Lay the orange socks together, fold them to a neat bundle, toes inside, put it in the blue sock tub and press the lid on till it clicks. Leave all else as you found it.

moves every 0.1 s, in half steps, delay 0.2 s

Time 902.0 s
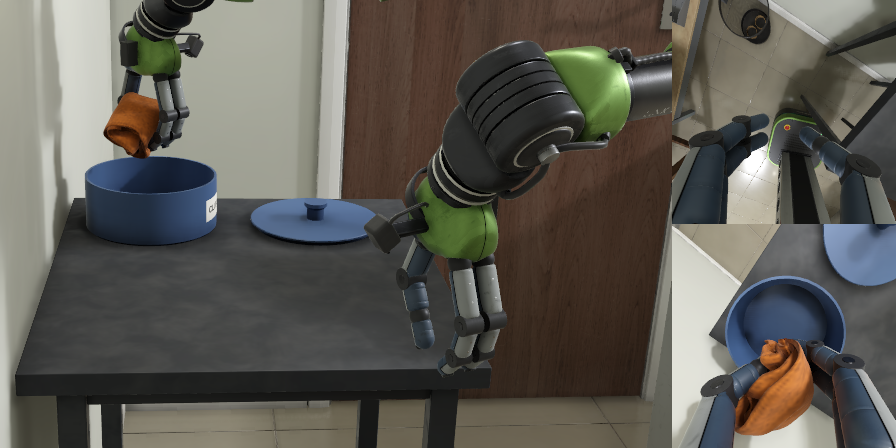C518 R438596613500600501579500438009t500487644i512513646m488514645e537525606 L521598466500600500451500587033t500526645i512476646m488476647e601531498

R509582505
R504578501
R502572502i500494498m500494498
R502556500t500497500i500504500m500504501
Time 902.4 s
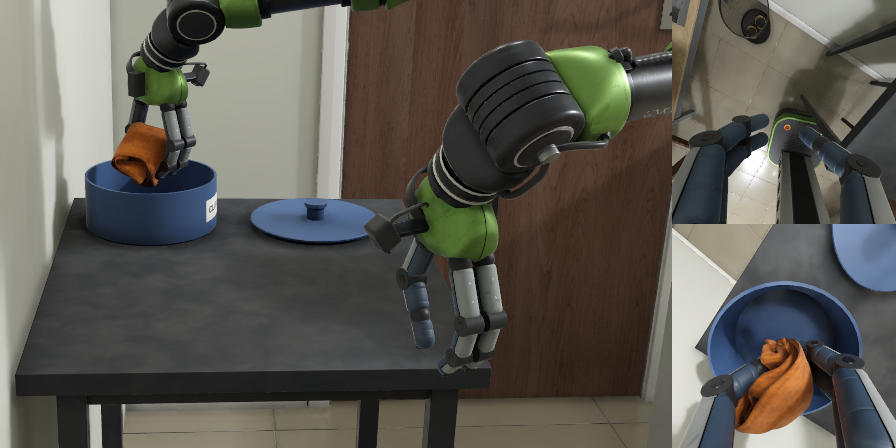C518 R440607614500600501579500438009t500487644i512513646m488514645e535524607 L521598466500600500451500587033t500526645i512476646m488476647e601531498

R502542500t500477502i500523502m500522502
R502526500t500466502i500530502m500527502
R502512500t500466500i500528501m500531500
Rt500479499i500521499
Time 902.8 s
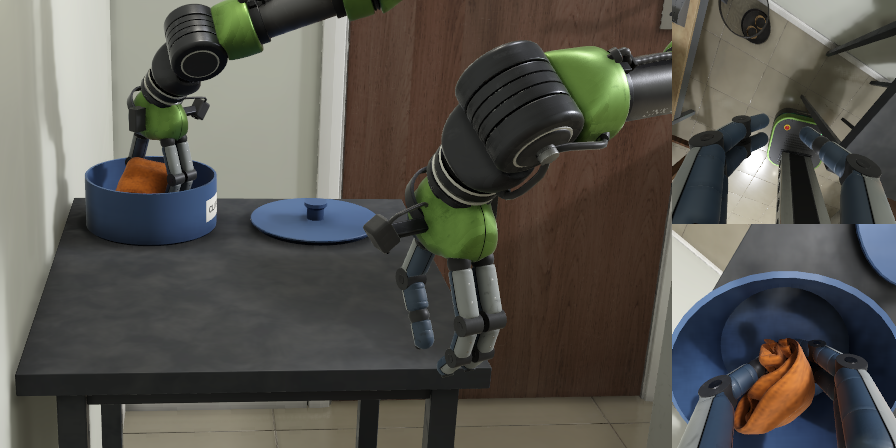C518 R440618615500600501579500438020t500482645i512518646m488519647e530522607 L521598466500600500451500587033t500526645i512476646m488476647e601531498

Rt500491499
Ri500506499
hold
hold
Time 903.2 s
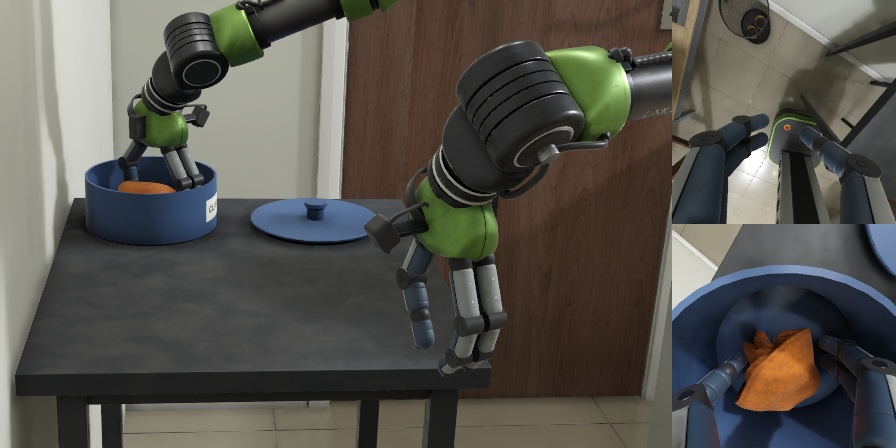C518 R440620615500600501579500438082t500449646i512548647m488548647e529521606 L521598466500600500451500587033t500526645i512476646m488476647e601531498

hold
R502492502
R502484502
R502466502
R502448500
R502428498
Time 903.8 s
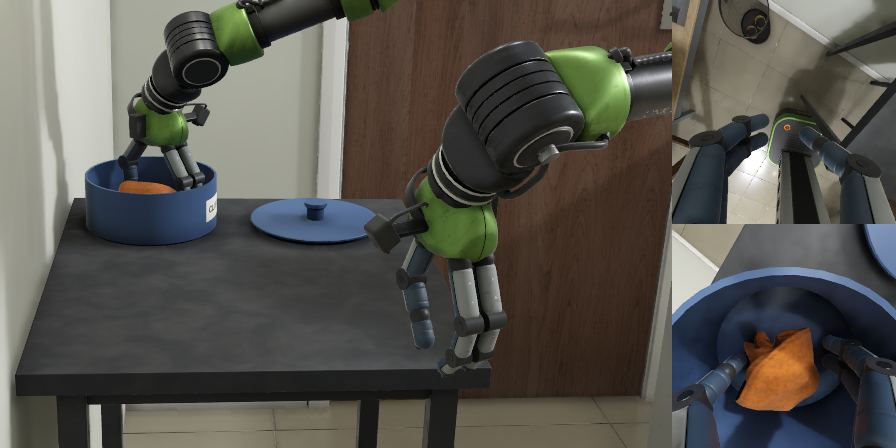C518 R440619615500600501579500438084t500449646i512550647m488550647e529521607 L521598466500600500451500587033t500526645i512476646m488476647e601531498

R501416496
R496410490
R494414489
R492430487
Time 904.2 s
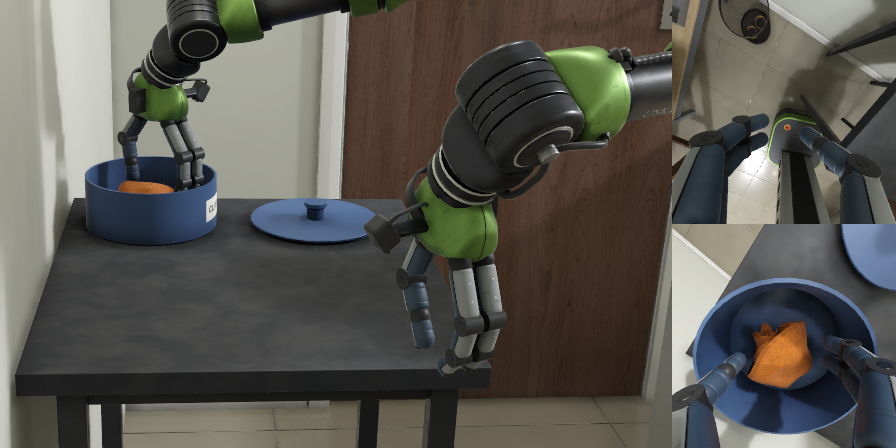C518 R439609614500600501579501438084t500449646i512550647m488550647e535524607 L521598466500600500451500587033t500526645i512476646m488476647e601531498

R494450489
R497470494
hold
R502494500
